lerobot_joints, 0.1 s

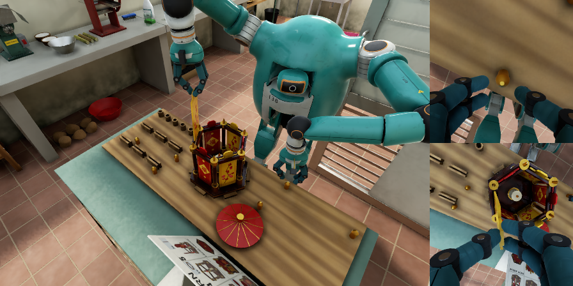R joints 140 64 -113 87 -47 87 109, 473 -196 395, -2 7 -100, -36 93 7, 0, tips 0 -8 145, 12 8 146, -12 8 146. L joints 89 53 -87 116 -97 78 8, 377 128 79, -2 6 -100, 25 -97 -7, 29, tips 0 24 145, 12 -22 146, -12 -22 147. Torso joints 474. Base. Camera 960 189 776, -60 -39 -70, -52 85 -2
{"right_j1.pos": 140.0, "right_j2.pos": 64.0, "right_j3.pos": -113.2, "right_j4.pos": 86.6, "right_j5.pos": -47.3, "right_j6.pos": 86.6, "right_j7.pos": 109.0, "right_grip.pos": 0, "right_thumb_x.pos": 0.0, "right_thumb_y.pos": -7.9, "right_thumb_z.pos": 144.6, "right_index_x.pos": 11.5, "right_index_y.pos": 7.9, "right_index_z.pos": 145.9, "right_middle_x.pos": -11.5, "right_middle_y.pos": 7.9, "right_middle_z.pos": 146.0, "left_j1.pos": 89.2, "left_j2.pos": 52.5, "left_j3.pos": -87.3, "left_j4.pos": 116.1, "left_j5.pos": -96.5, "left_j6.pos": 77.7, "left_j7.pos": 7.7, "left_grip.pos": 23, "left_thumb_x.pos": 0.0, "left_thumb_y.pos": 23.8, "left_thumb_z.pos": 145.1, "left_index_x.pos": 11.5, "left_index_y.pos": -22.1, "left_index_z.pos": 146.5, "left_middle_x.pos": -11.5, "left_middle_y.pos": -22.2, "left_middle_z.pos": 146.6, "t1.pos": 474.1, "forward.pos": 0.0, "left.pos": 0.0, "turn_left.pos": 0.0}

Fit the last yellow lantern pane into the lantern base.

{"right_j1.pos": 138.5, "right_j2.pos": 64.5, "right_j3.pos": -113.6, "right_j4.pos": 88.8, "right_j5.pos": -48.4, "right_j6.pos": 84.0, "right_j7.pos": 109.7, "right_grip.pos": 0, "right_thumb_x.pos": 0.0, "right_thumb_y.pos": 6.4, "right_thumb_z.pos": 137.4, "right_index_x.pos": 11.5, "right_index_y.pos": -2.8, "right_index_z.pos": 141.4, "right_middle_x.pos": -11.5, "right_middle_y.pos": -3.3, "right_middle_z.pos": 141.3, "left_j1.pos": 89.2, "left_j2.pos": 52.5, "left_j3.pos": -87.3, "left_j4.pos": 116.1, "left_j5.pos": -96.6, "left_j6.pos": 77.7, "left_j7.pos": 7.7, "left_grip.pos": 23, "left_thumb_x.pos": 0.0, "left_thumb_y.pos": 23.1, "left_thumb_z.pos": 145.1, "left_index_x.pos": 11.5, "left_index_y.pos": -22.0, "left_index_z.pos": 146.5, "left_middle_x.pos": -11.5, "left_middle_y.pos": -22.5, "left_middle_z.pos": 146.6, "t1.pos": 474.2, "forward.pos": 0.1, "left.pos": 0.0, "turn_left.pos": 0.0}
